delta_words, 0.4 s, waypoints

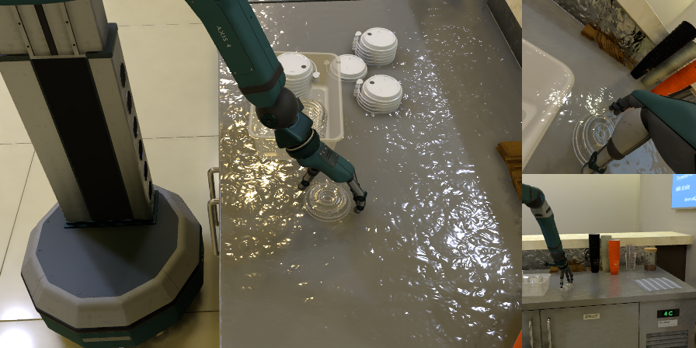R 135 897 712, -1 100 0, 92 1 -38, 96, tips 15 -12 123, 21 106 124, 4 106 125. Camera 925, 0 76 65, 100 0 0

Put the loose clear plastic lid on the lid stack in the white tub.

R down 18 away 1 tipaway 0 close 15t500511501i500490501m500487500
